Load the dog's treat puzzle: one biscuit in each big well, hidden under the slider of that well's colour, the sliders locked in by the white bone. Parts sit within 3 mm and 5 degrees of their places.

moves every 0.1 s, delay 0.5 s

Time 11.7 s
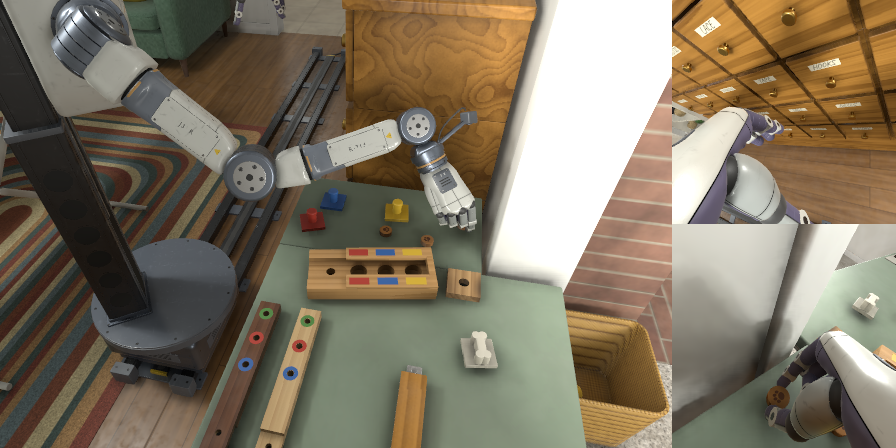C543 R560665426533594510532499405011t515527625i515563625m506545563r490542556l478542551e455636430 L447610558500600500408500461096t515512623i521394624m504394625r487393622l472396602e391570625

R480499477497470494500
R480500477497471494500
R480500476496471494500
R479501476496471495500
R478500474497471495500
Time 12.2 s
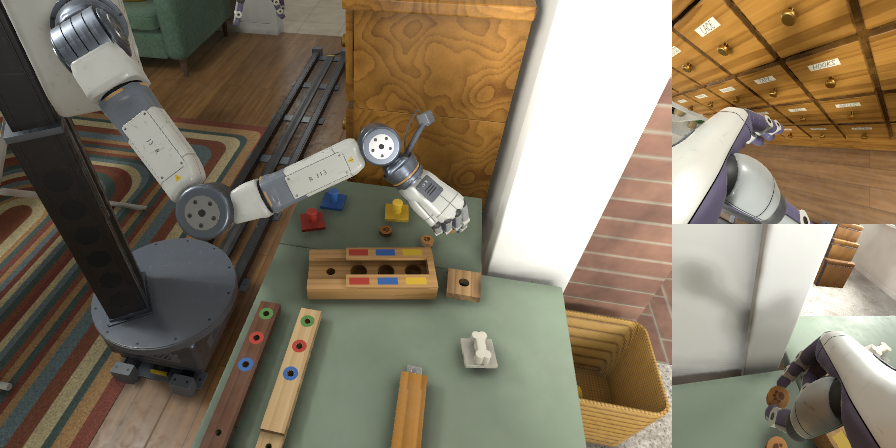C543 R550657414534592520571489430011t515527625i515563625m506545563r490542556l478542551e439640408 L447610558500600500408500461096t515512623i521394624m504394625r487393622l472396602e391570625

R477499473497473495500
R480498476498480496500
R484499482499487497500
R491500490
R496501497
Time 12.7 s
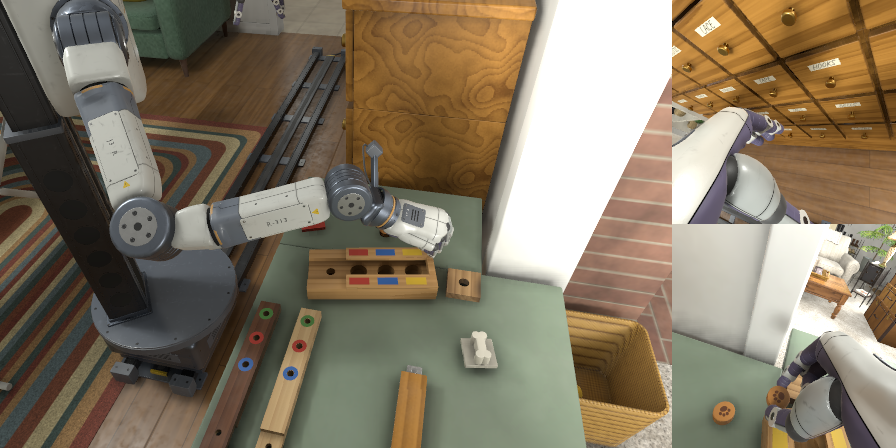C543 R539657403529591530594478475011t515527625i515563625m506545563r490542556l478542551e422632386 L447610558500600500408500461096t515512623i521394624m504394625r487393622l472396602e391570625

hold
hold
hold
hold
R499508500
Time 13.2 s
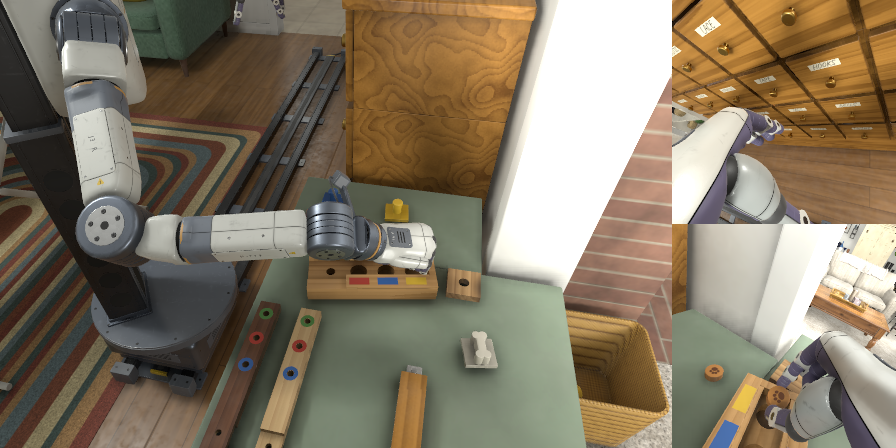C543 R531657394526590535596472500011t515527625i515563625m506545563r490542556l478542551e414626379 L447610558500600500408500461096t515512623i521394624m504394625r487393622l472396602e391570625

R499514500499500501500
R499516500
R500511500500501500500t501510498i501491498r500501500
R499507500t500503499i500497499
Rt500499500i500501500r500499500
Rt500496500i500503500r500499500
Rt500494500i500504500
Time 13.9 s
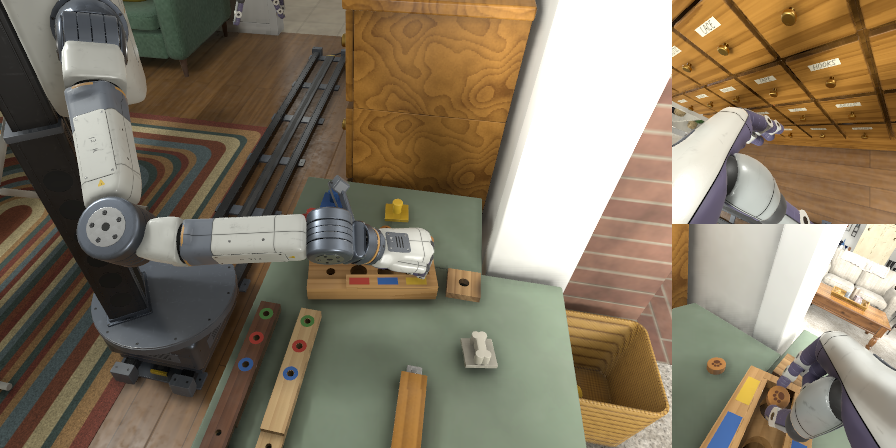C543 R531660394525591534596473500011t515527625i515563625m506545563r490542556l478542551e414627380 L447610558500600500408500461096t515512623i521394624m504394625r487393622l472396602e391570625

Rt500495500
Rt500495500
Rt499495501
hold
Rt499495501
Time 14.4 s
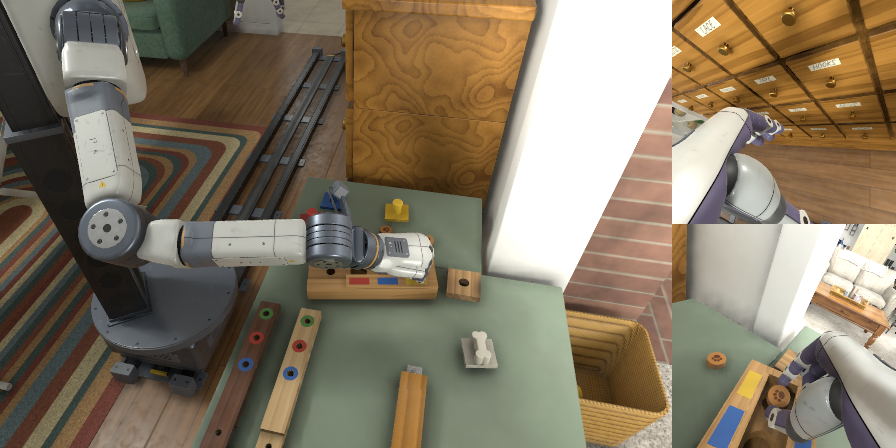C543 R531663394526590534596473499014t515527624i515566626m506545563r490542556l478542551e413628381 L447610558500600500408500461096t515512623i521394624m504394625r487393622l472396602e391570625

R500498500
R500493500t499494500
R502488506499500500500t499493500i500504500m500499505r500499504l500499501
R506485515497500501500t500500499i500503500m500500506l501498505
R511488527493500505500t500503500m500500506r500499507l500498504
R517493538487500510500t501504500m500500506l500500504
R519500543483500514500m500500502r500500504l500499504
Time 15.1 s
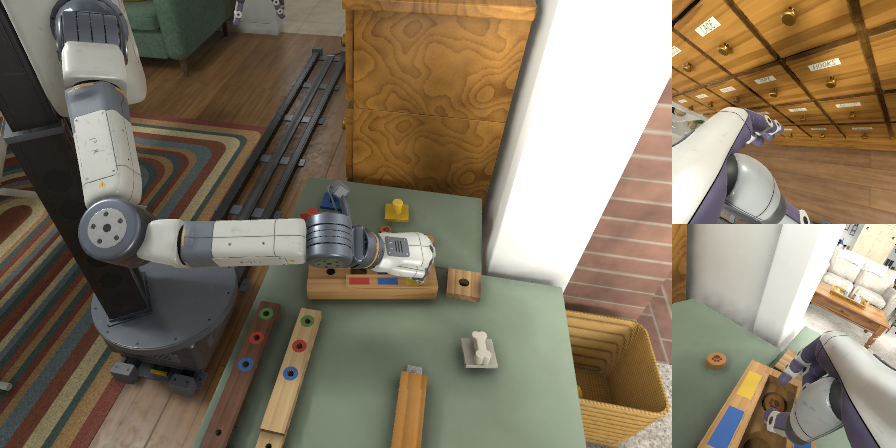C543 R531662394526591534596473499019t515523625i515568626m506545563r490542556l478542551e413628380 L447610558500600500408500461096t515512623i521394624m504394625r487393622l472396602e391570625

R518507539482501514500m500500502l501499504e546488516
R516513534483501513500m500500502r500500502e542506528
R512517527487500509500
R508516518492500505500
R503512509m500500501
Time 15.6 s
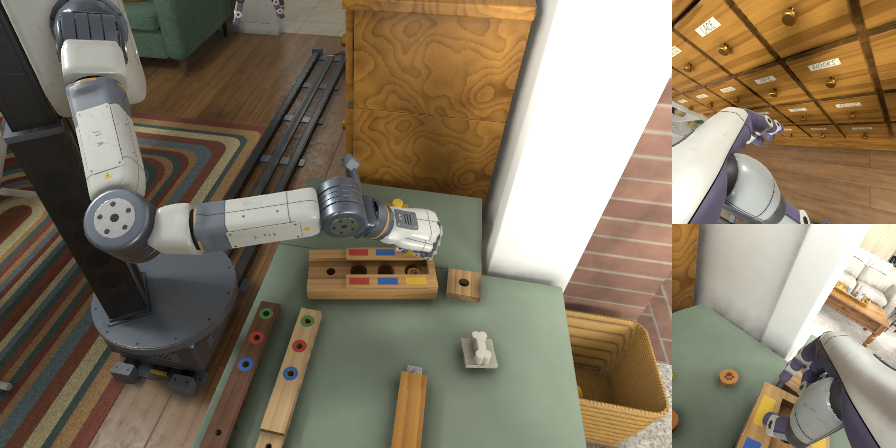C543 R535657406517596522598482502022t515521625i515572626m506544571r490540563l478540556e425618379 L447610558500600500408500461096t515512623i521394624m504394625r487393622l472396602e391570625

R501505503499500501500
hold
hold
hold
R500506500
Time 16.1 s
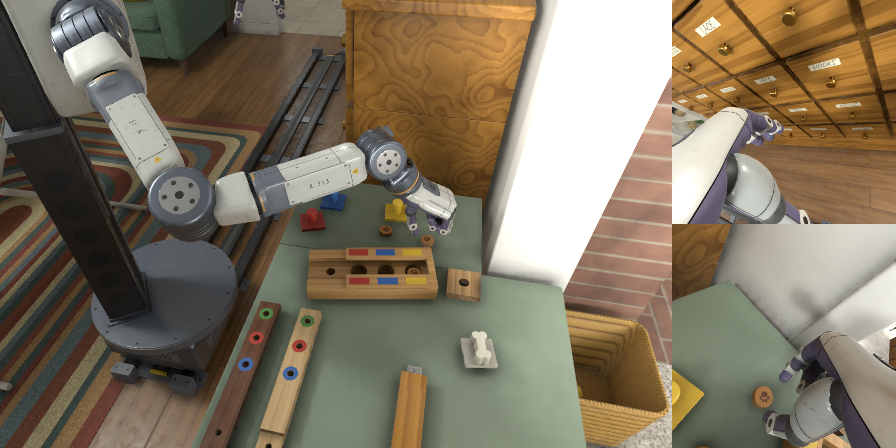C543 R541664418500600500600500503021t515521625i515572626m507544573r490540566l479539559e438621389 L447610558500600500408500461096t515512623i521394624m504394625r487393622l472396602e392570625

R499512500
R499514501
R500511500t500506500i500492500
R501506500t500512500i501487500
R500503500t500512500i500492500
Rt500501500i501494499
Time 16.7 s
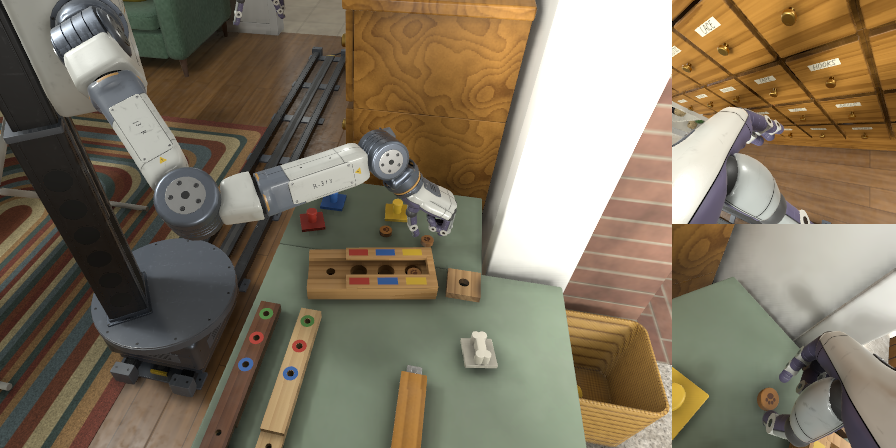C543 R541665419500600499600500503021t515521625i515572626m507544574r490540566l479539559e439622390 L447610558500600500408500461096t515512623i521394624m504394625r487393622l472396602e391570625

Rt500503498i501492497
Rt501507497i502487496m500500497r500500498l500501498
Rt501513496i502487496r500500497l501500497
Rm500500497l501500497
R499495499m500500497r500500497l501500498
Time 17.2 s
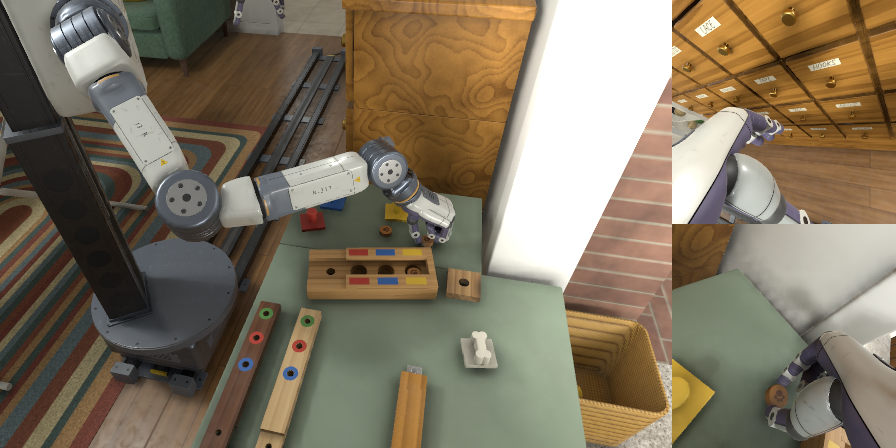C543 R541670419500600500600500503011t515528625i515565627m507544574r490540566l479539559e439624391 L447610558500600500408500461096t515512623i521394624m504394625r487393622l472396602e391570625

R498484498m500500497r500500497l500500498
R494473491m500500497l500500498
R485468482501501500500m500500497r500500497l500500498
R475474472
R470485467500502500500m500500497r500501497l500501498e469473468
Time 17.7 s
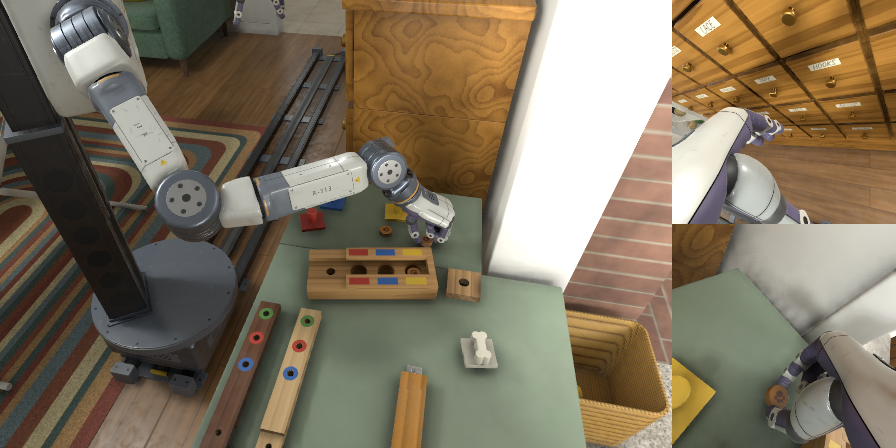C543 R541670419500600499600500503011t515528624i515563626m507544571r490540563l479539556e439624391 L447610558500600500408500461096t515512623i521394624m504394625r487393622l472396602e391570625

R468495466500502500500e465489476
R470500468m500500497r499501498e465501484
R472502470500501500500t501512497m500501498r499501499l500501499
R478502475
R484502481500501501500
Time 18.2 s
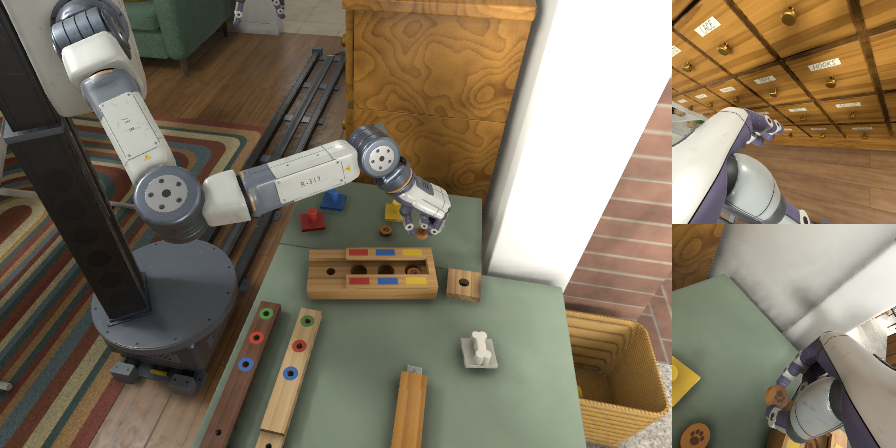C543 R534658410500600500600500502011t515528624i516563626m507544566r491540559l479540553e430613379 L447610558500600500408500461096t515512623i521394624m504394625r487393622l472396602e391570625

R492501490r500502499l500501499
R497501496
hold
hold
R500507501499501500500
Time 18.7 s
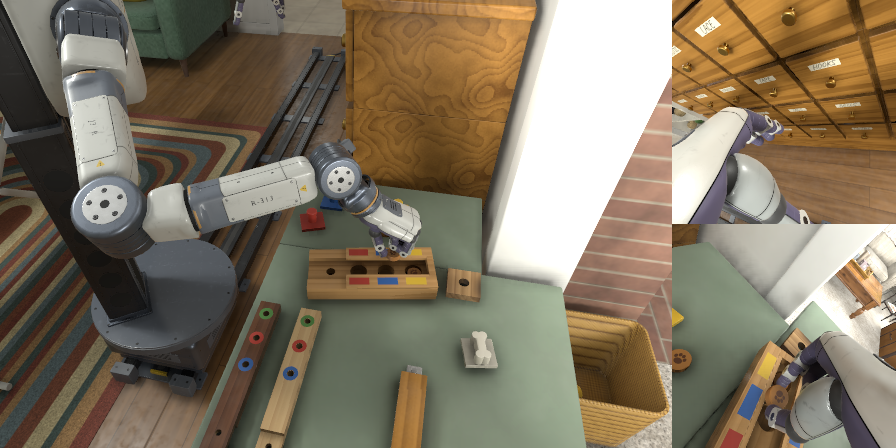C543 R520658396501600500600499500011t515528624i516563626m507545563r490541557l478541552e415616374 L447610558500600500408500461096t515512623i521394624m504394625r487393622l472396602e391570625

R500513501
R500515501
R501511500500500499500t501509498i501491498
R500507500t500503499i500497499
Rt500499500i500501500
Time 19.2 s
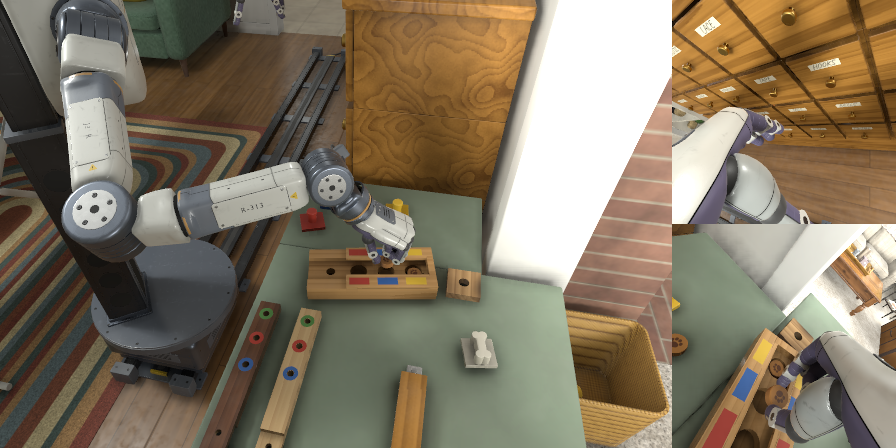C543 R519658394500600500600500500011t515528624i516563626m507545563r490543556l478542551e414616374 L447610558500600500408500461096t515512623i521394624m504394625r487393622l472396602e391570625

Rt500497500i500503500
Rt500496500i500504500
hold
R500499500t500499500i500503500m500499503r500498502l500499502
Rt500501500m500499506r500499504l500499503
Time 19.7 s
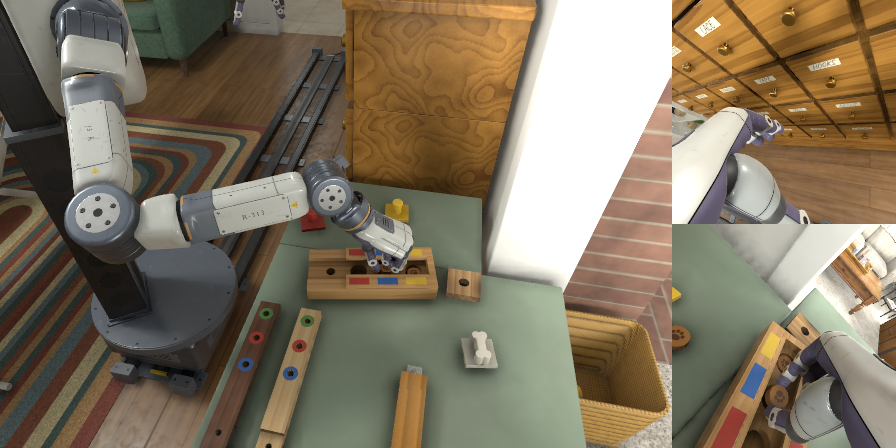C543 R519664395500600499600500499012t515527624i515564626m507545563r490543556l478542551e414618375 L447610558500600500408500461096t515512623i521394624m504394625r487393622l472396602e391570625

Rr500497504l501498506
Rm499500506r500499506l500499503
R500496500500500501500m499500502r500500504
R499488500500500502500m500500502r500500504l500500502
R494486500500500505500m500500502
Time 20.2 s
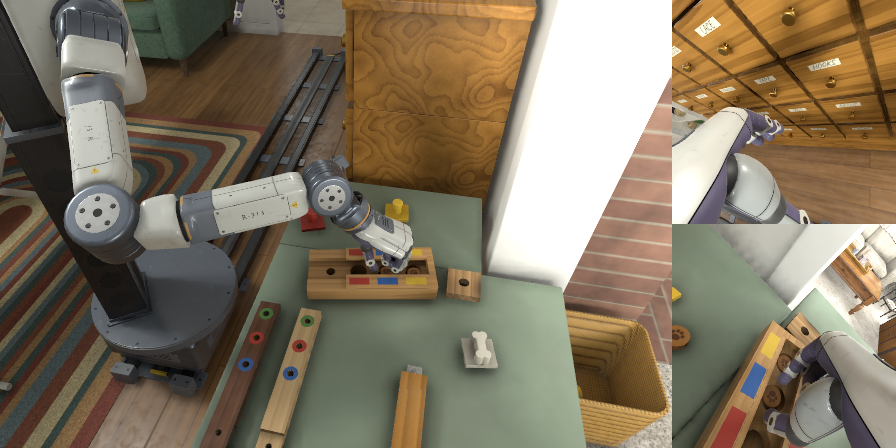C543 R519664395500600499600500499018t515524624i515569626m507544566r490542558l478541552e414618375 L447610558500600500408500461096t515512623i521394624m504394625r487393622l472396602e391570625

R487494501500500511500r500500502
R486504501500500513500m500500502l500500502
R492510500500500509500m500500502r500500501
R497511500m500500502l501500501
R500509500l501499501
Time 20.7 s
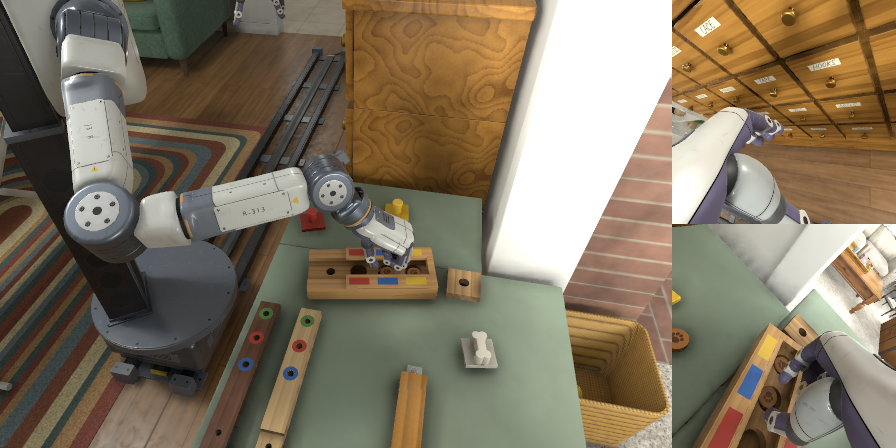C543 R518661395499600500600501499017t515524624i515570626m506544571r490540564l478540557e414617375 L447610558500600500408500461096t515512623i521394624m504394625r487393622l472396602e391570625

R499505500
R498502499
R497501498
R497501497
R497500498i499499499
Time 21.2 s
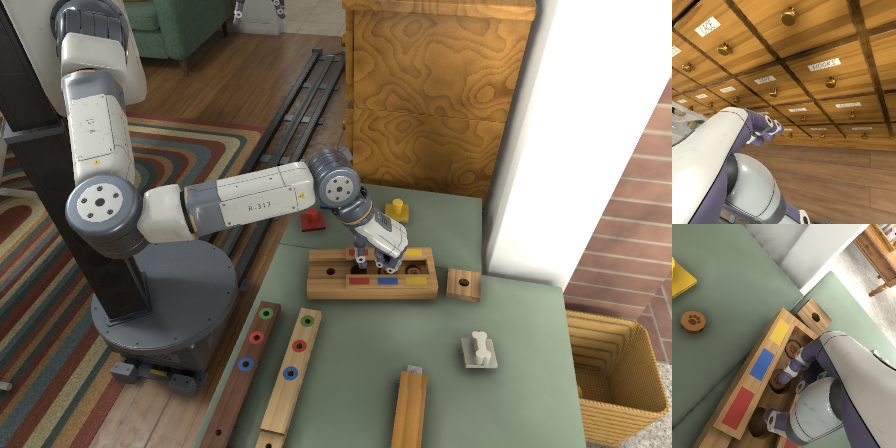C543 R513663395485599500599515499017t515524624i515570626m506544574r490540566l478540559e417613374 L447610558500600500408500461096t515512623i521394624m504394625r487393622l472396602e391570625

R498498499
R500492500
R501485500
R500484501i500501500
R500491500
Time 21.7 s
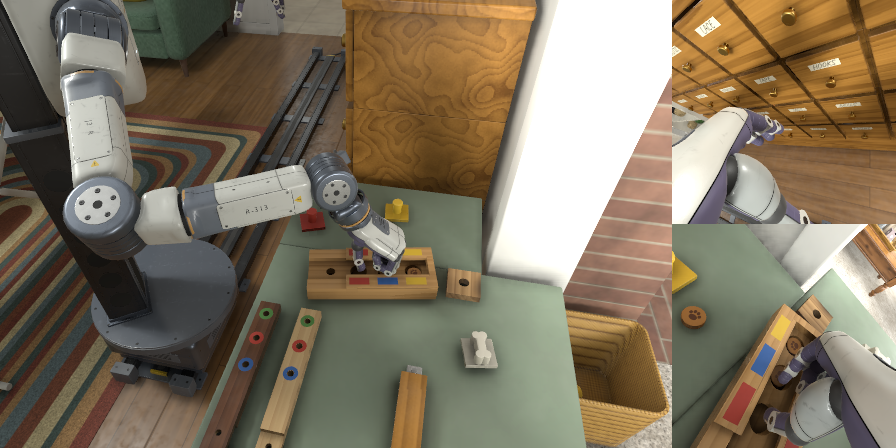C543 R512664394485599500599515499017t515524624i515569626m506544574r490540566l479539560e415614374 L447610558500600500408500461096t515512623i521394624m504394625r487393622l472396602e391570625

hold
hold
R500500500
R500499502t500497500i500502500
R502496509
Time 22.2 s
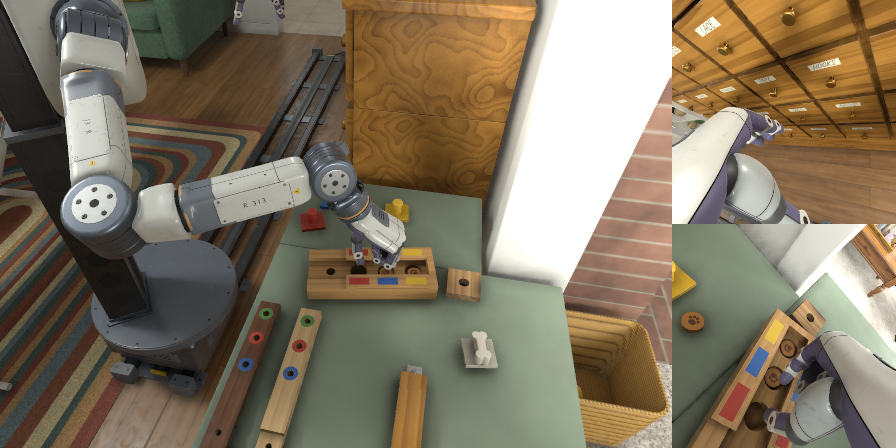C543 R512659394485599500599515499017t515524624i515569625m506544574r490540566l479539560e416613373 L447610558500600500408500461096t515512623i521394624m504394625r487393622l472396602e391570625

R505494519500500499500t500498500e508491499
R508494532500499497500
R510497542500498494500
R511500547500498493500
R512504548501498492500
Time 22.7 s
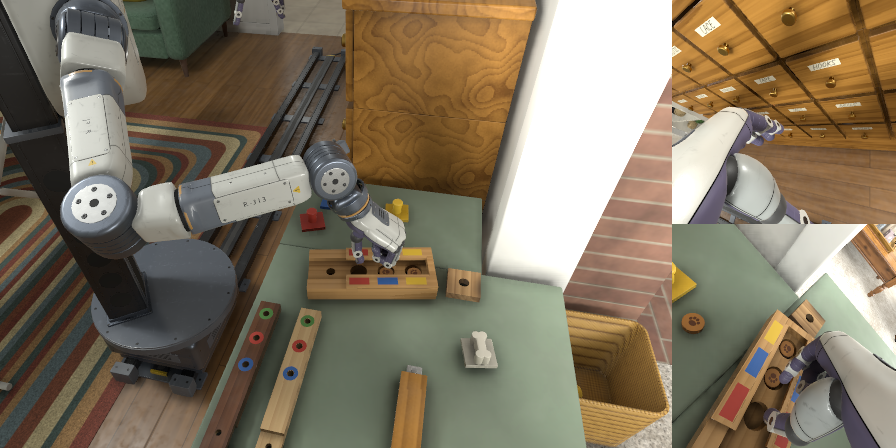C543 R512658395485599500599515499019t515523624i515570625m506544574r490540566l479539560e416613373 L447610558500600500408500461096t515512623i521394624m504394625r487393622l472396602e391570625

R510510542501498493500
R508516534501498494500
R506517522
R503516513500500498500
R501510506500500499500
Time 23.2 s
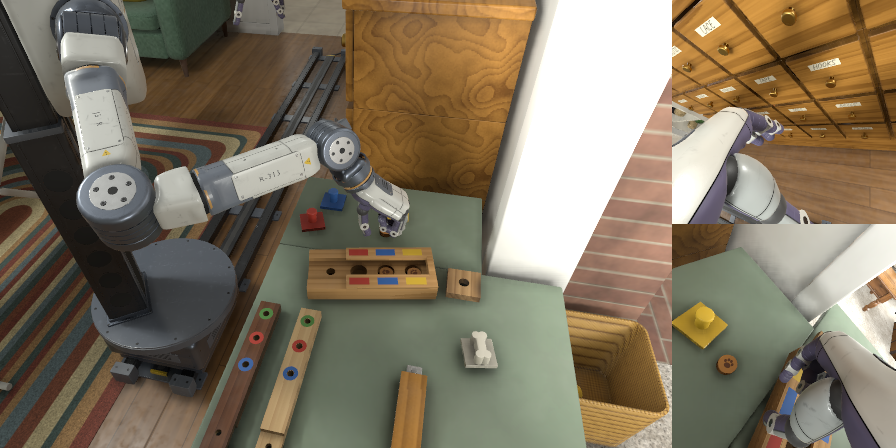C543 R517657413493600499600507501021t515522624i515571625m506544574r490540566l479539560e422609374 L447610558500600500408500461096t515512623i521394624m504394625r487393622l472396602e391570625

hold
hold
hold
R500507500
R501513500
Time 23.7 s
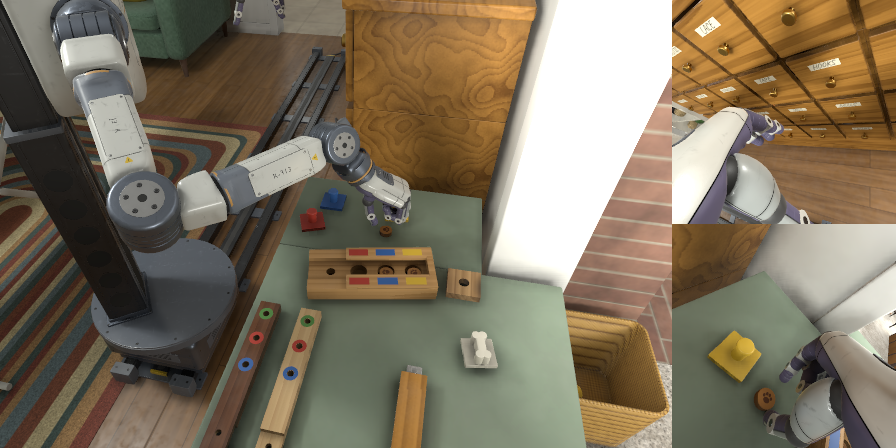C543 R521665426500600499600500503021t515522624i515571625m506544574r490540566l479539560e427617379 L447610558500600500408500461096t515512623i521394624m504394625r487393622l472396602e391570625

R501515500
R501511499t500506500i500495500
R500507500t500512500i500489500
Rt500512500
R500501500t500501500i500499500
Rt501504498i501496498m500500499r500500499l500500499
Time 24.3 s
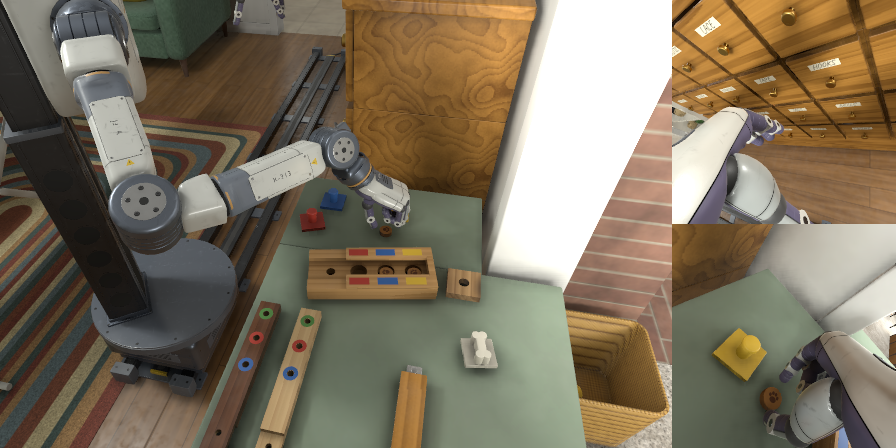C543 R521667426500600500600500503021t515522624i515571625m506544574r490540566l479539560e427618380 L447610558500600500408500461096t515512623i521394624m504394625r487393622l472396602e391570625

Rt502508497i502491497m500500497r500500497l500500497
Rt501510497l501500497
Rt501511497i501490497m500500497r500500497
R499494499m500500497r500500497l501501497
R499483498m500500497
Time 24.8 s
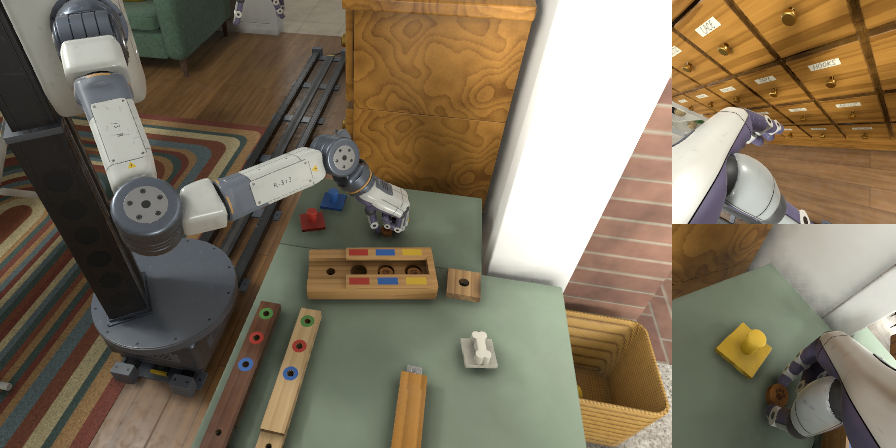C543 R521670426500600500600500503011t515529625i515566626m506544574r490540566l479539560e426620381 L447610558500600500408500461096t515512623i521394624m504394625r487393622l472396602e391570625

R495472489m500500497r500500497l500500498
R489468476500501500500m500500497r500500497l500500498
R483473464500502500500e474477479
R478485455m500500497r500501498l500501498e462501486
R477497452500502501500e458518493
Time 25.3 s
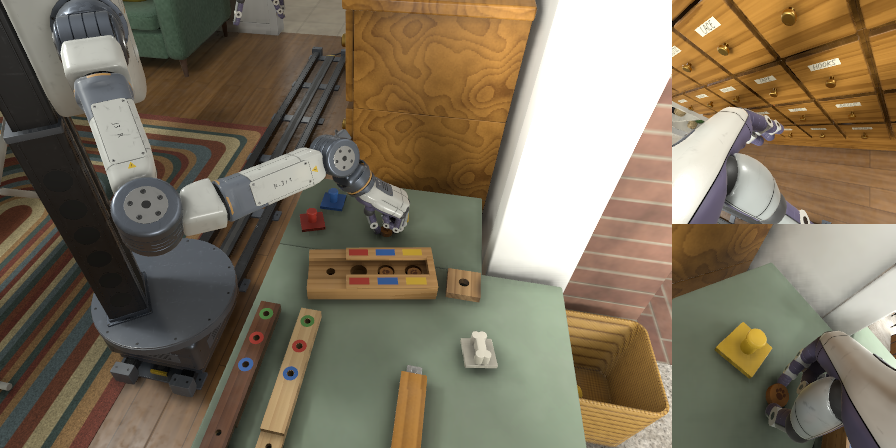C543 R521669426500600500600500503010t515529624i515565625m506544570r490540561l479540555e426618380 L447610558500600500408500461096t515512623i521394624m504394625r487393622l472396602e391570625

R479501453500502500500e461518497
R482501460500502500500m500501498r499501499l500501499e469513499
R486501470e477510500
R491502481e486507501
R496502491r500501499
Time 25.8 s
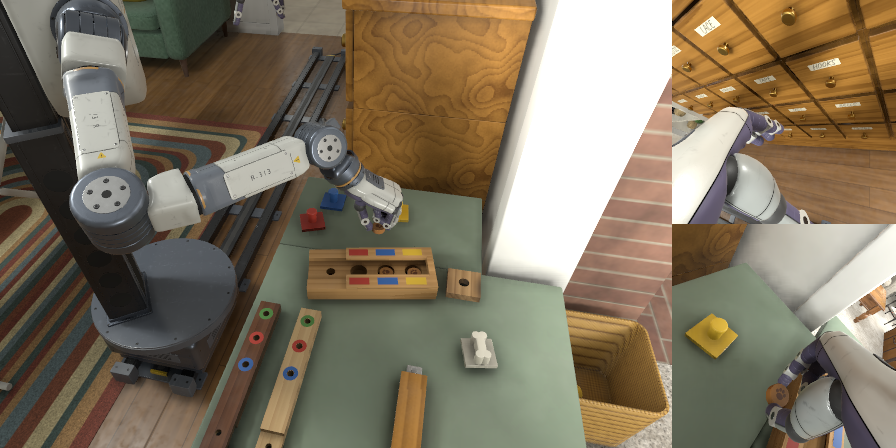C543 R513657410500600500600500501010t515529624i515565625m507544565r490541558l479540552e412614372 L447610558500600500408500461096t515512623i521394624m504394625r487393622l472396602e391570625

R499501497
hold
hold
R500507501
R500513501
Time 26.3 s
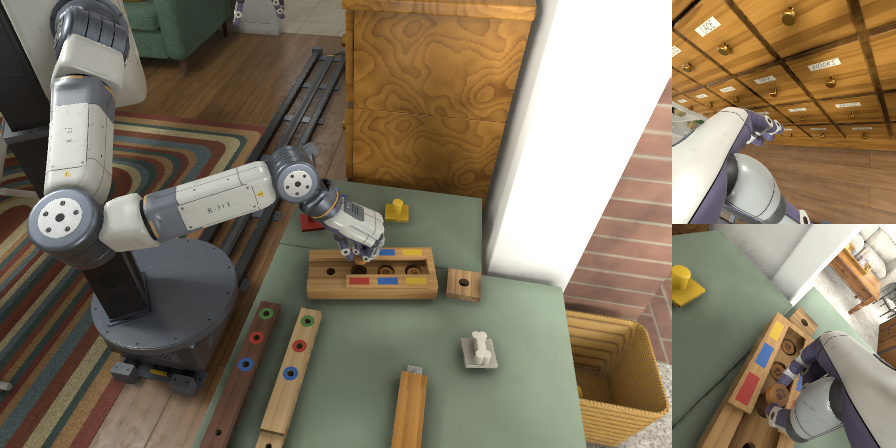C543 R506658395500600500600500499011t515529624i515565625m507545563r490542557l478542551e402618373 L447610558500600500408500461096t515512623i521394624m504394625r487393622l472396602e391570625

R500515500
R500511500t500508498i501493498
R500507500t500503500i500498500
Rt500499500i500501500
Rt500498500i500502500
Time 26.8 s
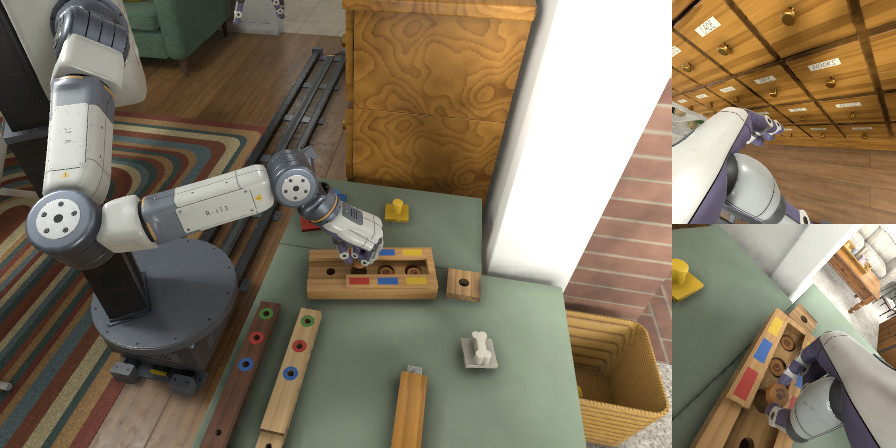C543 R506660395500600500600500499011t515529624i515565625m507545563r490542556l478542551e402618373 L447610558500600500408500461096t515512623i521394624m504394625r487393622l472396602e391570625

hold
R500499500
hold
Rt500499500m500500501r500500501
Rt500498500i500501500m500499505r500498503l500499504
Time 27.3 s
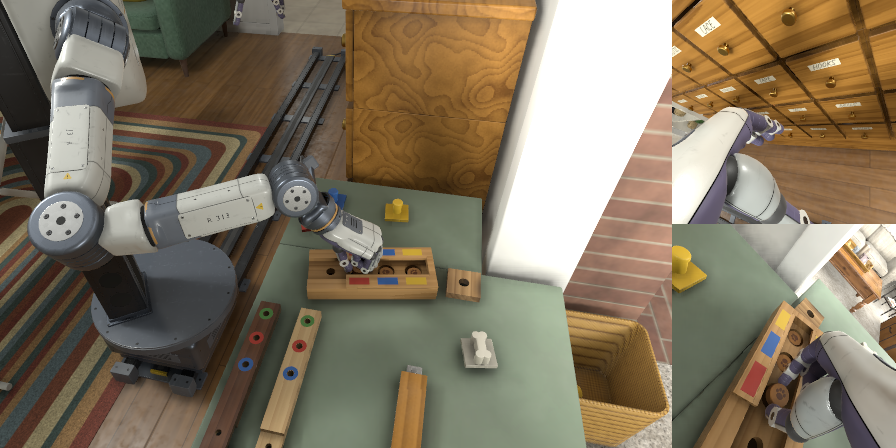C543 R506664395500600500600500499014t515527624i515567625m507545563r490542556l478542551e402620373 L447610558500600500408500461096t515512623i521394624m504394625r487393622l472396602e391570625

Rm500498507r500498506l500499503
Rm500499507r500499504l501498506
Ri500501500m500500505r500500503
R500496500500500501500m500501504r500500502l500500503
R499489500m500500502r500500502l500500502
R495488500500500505500m499500502r500500502
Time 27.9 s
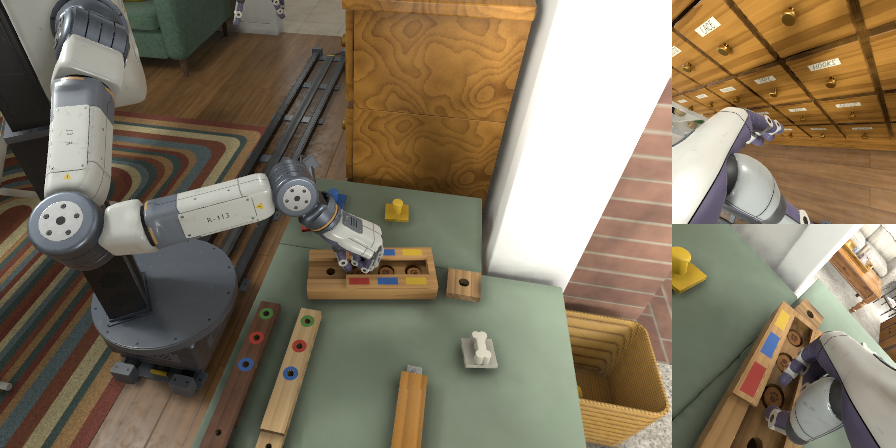C543 R506663395500600500600500499015t515526624i515568625m507544566r490541558l478541553e402620373 L447610558500600500408500461096t515512623i521394624m504394625r487393622l472396602e391570625

R489496500500500512500r500500502
R489505499500500513500m500500501r500500502l500500501
R493510499500500509500
R498510499
R500508500
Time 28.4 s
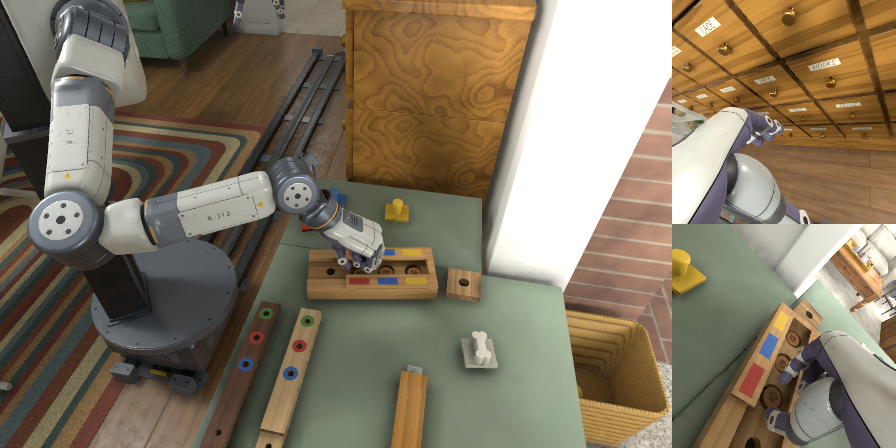C543 R505661395499600500600501499016t515525624i515569625m507543573r490540564l478539558e402618373 L447610558500600500408500461096t515512623i521394624m504394625r487393622l472396602e391570625

R500505501
R499503502
R497502503i500500501
R497502503
R497500502500500501500
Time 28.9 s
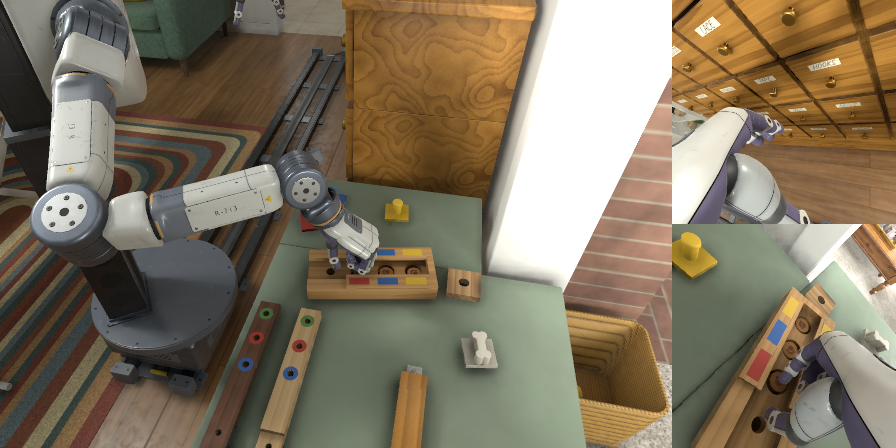C543 R501664394485599500599515499016t515525624i515569625m507543574r490540566l478539560e405615372 L447610558500600500408500461096t515512623i521394624m504394625r487393622l472396602e391570625

R498499501
R499494501
R500486500
R500484500e502492497
R500491500e501495498
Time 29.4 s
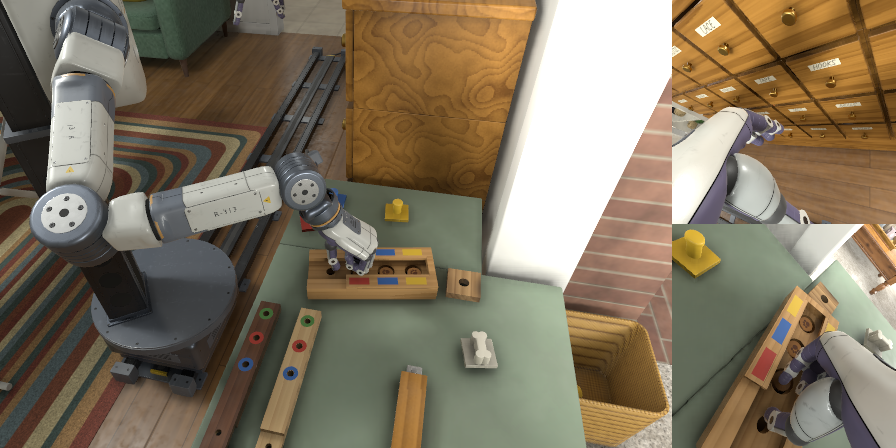C543 R501664395485599500599515499016t515525624i515569626m507543574r490540566l478539560e405616372 L447610558500600500408500461096t515512623i521394624m504394625r487393622l472396602e391570625

hold
hold
hold
R505495509t500499500
R511491519500499499500
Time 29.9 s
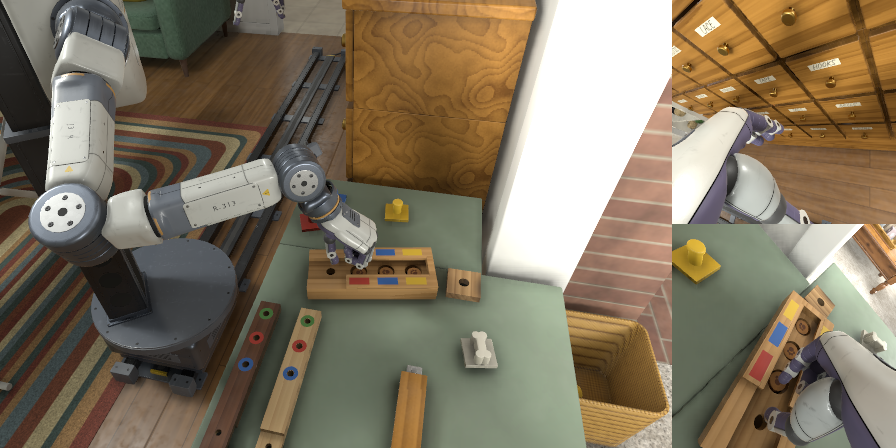C543 R500659396484599500599516499016t515525624i515570626m507543574r490540566l478539560e405614371 L447610558500600500408500461096t515512623i521394624m504394625r487393622l472396602e391570625

R519492532500498497500
R524497541500497496500
R526499544501496496500e536470501
R525499542501495495500e537461502
R521500537501495495500e533461504
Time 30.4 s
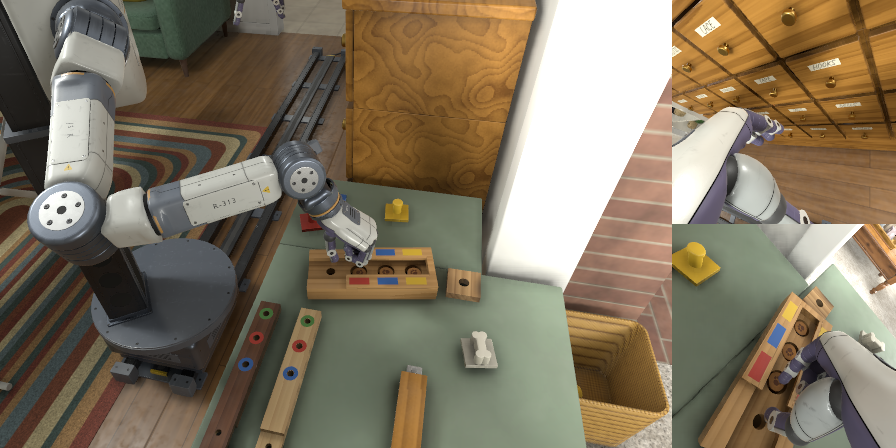C543 R501659397484599500599516499016t515525624i515570626m507543574r490540566l478539560e406614371 L447610558500600500408500461096t515512623i521394624m504394625r487393622l472396602e391570625

R516500528501497496500e524478506
R514500522501498497500e514508508
R513500521501498497500e510532512
R513500522500497497500e509537514
R515501525500497497500
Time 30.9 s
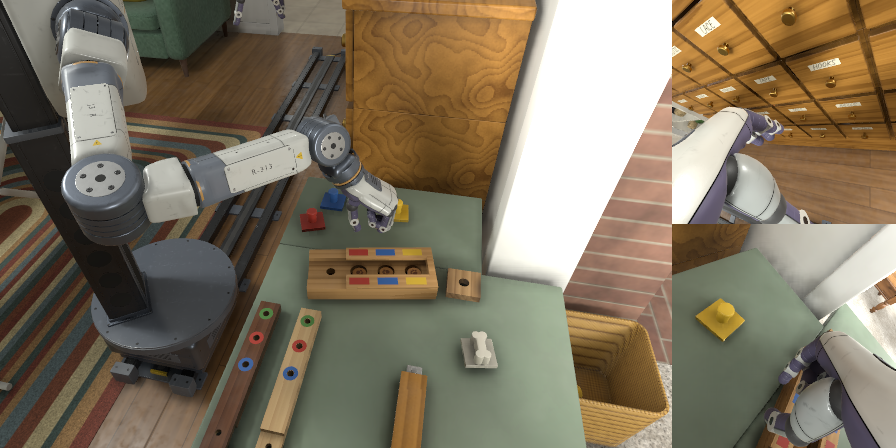C543 R513657416490600500599510505017t515524624i515570626m507543574r490540566l478539560e422601371 L447610558500600500408500461096t515512623i521394624m504394625r487393622l472396602e391570625

R518502530500497497500
R517503531500497497500
R515504526
R509504515
R504502506500500499500
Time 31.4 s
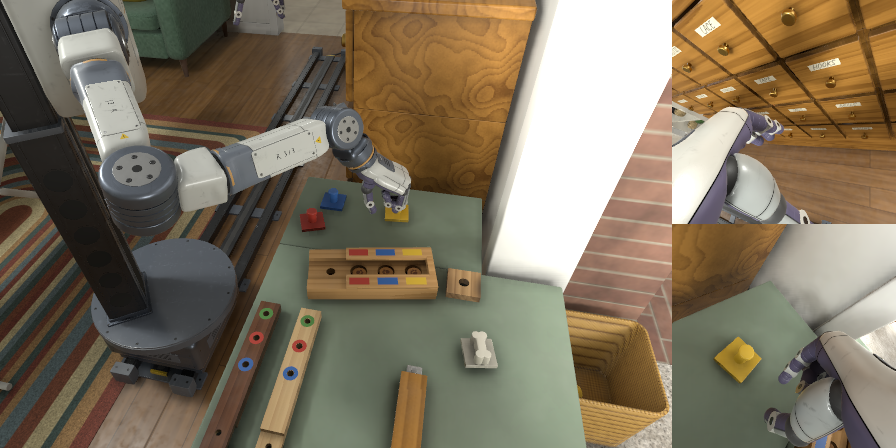C543 R521657429496600500599504510017t515524624i515570626m507543574r490540566l478539560e432608378 L447610558500600500408500461096t515512623i521394624m504394625r487393622l472396602e392570625

hold
R499500500
hold
R500502500
R500510500
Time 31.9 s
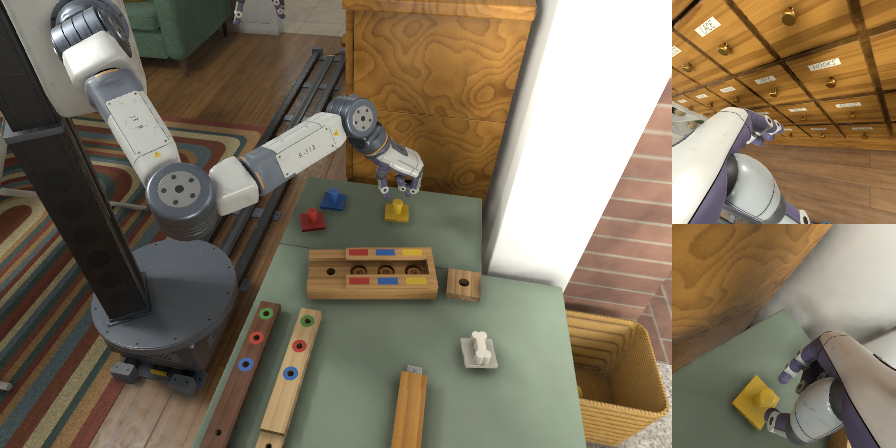C543 R528658441499600499599501514017t515524624i515570626m507543574r490540566l478539560e438618387 L447610558500600500408500461096t515512623i521394624m504394625r487393622l472396602e391570625

R500517499501500500500
R500519499
R500515499t500506501i500491500
R500509500t500511501i501488500
R500504500t500511500i500492499
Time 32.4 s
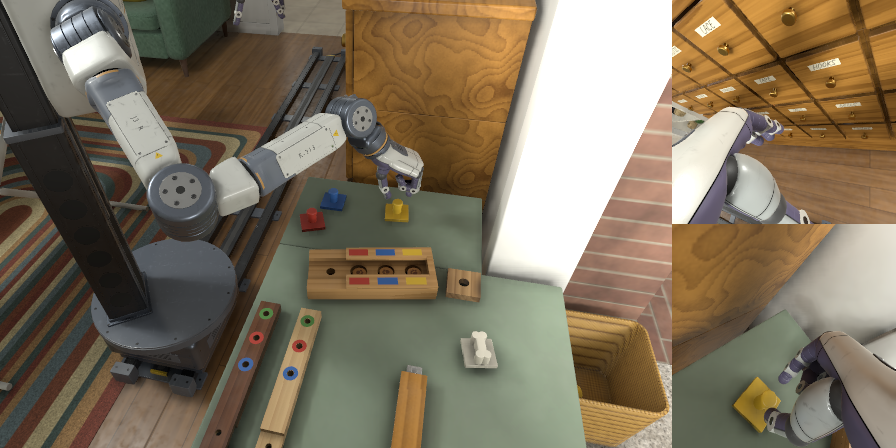C543 R528658441500600499599500514017t515524624i515570626m507543574r490540566l478539560e438618387 L447610558500600500408500461096t515512623i521394624m504394625r487393622l472396602e391570625

Rt500506499i500495499
Ri501493498
Rt501507498i502488497m500500498r500500498l501500498
Rt501511496i502485495m500500497r500500497
Rt501512496i502487496m500500497l501500497
